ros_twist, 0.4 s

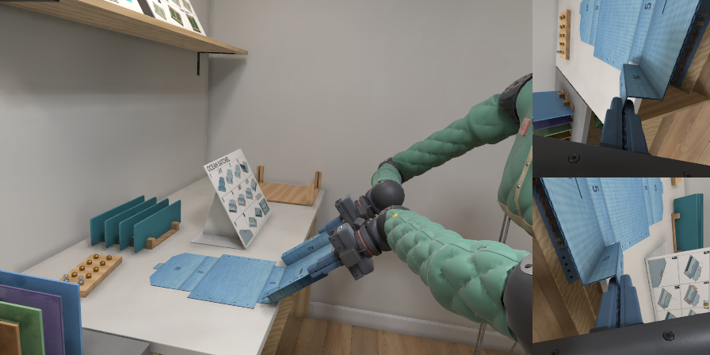R 615 -72 119, 79 0 -61, 61 0 79, 1. L 616 193 119, 79 -1 -61, -61 1 -79, 2. Base. Camera 564 1051 517, 19 -96 -22, -98 -21 5

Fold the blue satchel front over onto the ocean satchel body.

right_twist: {linear: {x: 0.127, y: 0.028, z: 0.062}, angular: {x: 0.00, y: 0.83, z: 0.01}}
right_gripper: {position: 0.000}
left_twist: {linear: {x: 0.126, y: 0.029, z: 0.061}, angular: {x: 0.00, y: 0.84, z: 0.00}}
left_gripper: {position: 0.000}
cmd_vel: {linear: {x: 0.000, y: 0.000}, angular: {z: 0.000}}
